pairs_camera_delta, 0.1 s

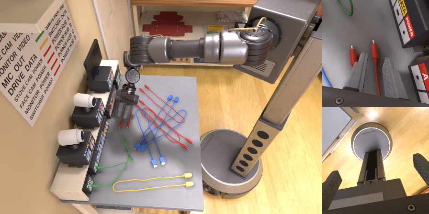R 349 -551 967, 1 63 78, 60 -63 50, 110. L -196 41 1093, -28 94 22, -90 -33 28, 24. Base. Camera 924, -1 -63 -78

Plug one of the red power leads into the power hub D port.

R: position x=+1 y=-1 z=+1 | L: position x=+0 y=+5 z=+2 rotation rx=+0.1 ry=-0.1 rz=+0.0 | base forward=+0 left=+0 turn_left=+0.0
